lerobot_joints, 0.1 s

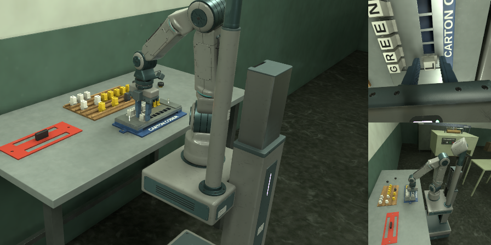R joints 57 -14 58 143 17 45 -101, 322 38 53, 1 0 -100, -100 -1 -1, 36. Torso joints 430. Base. Camera -621 1141 723, 51 -75 -43, -81 -59 7
{"j1.pos": 56.5, "j2.pos": -13.9, "j3.pos": 58.4, "j4.pos": 142.8, "j5.pos": 16.7, "j6.pos": 45.4, "j7.pos": -101.0, "grip.pos": 32, "t1.pos": 430.1, "forward.pos": 0.0, "left.pos": 0.0, "turn_left.pos": 0.0}

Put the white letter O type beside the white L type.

{"j1.pos": 55.9, "j2.pos": -14.9, "j3.pos": 57.2, "j4.pos": 142.3, "j5.pos": 17.2, "j6.pos": 46.8, "j7.pos": -101.8, "grip.pos": 32, "t1.pos": 430.1, "forward.pos": 0.2, "left.pos": 0.0, "turn_left.pos": 0.0}
